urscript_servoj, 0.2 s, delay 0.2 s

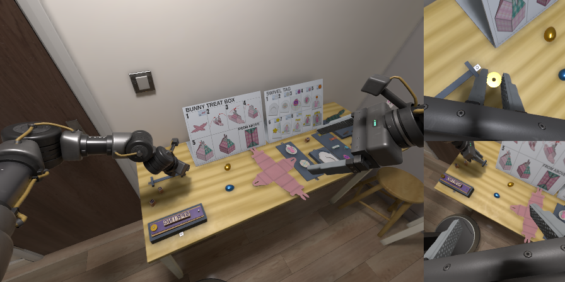R joints -20 127 38 143 -32 9 -68, 408 -214 445, 36 50 -79, 90 -42 15, 110. L joints 76 35 -104 103 -41 -36 -62, 581 164 103, 50 -23 -84, -42 -91 -1, 23. Torso joints 824. Base. Camera 132 6 723, 71 5 -70, 7 -100 0
servoj([-0.3576, 2.2235, 0.6562, 2.4959, -0.5508, 0.1639, -1.1861]) # right
rq_move(0) # right
servoj([1.3245, 0.6120, -1.8125, 1.8058, -0.7162, -0.6345, -1.0782]) # left
rq_move(202) # left
set_torso([0.824])
set_base([0.000, 0.000, 0.0000])

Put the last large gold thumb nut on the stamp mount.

servoj([1.3265, 0.5771, -1.8438, 2.0932, -0.8205, -0.8008, -0.9283]) # left
rq_move(209) # left
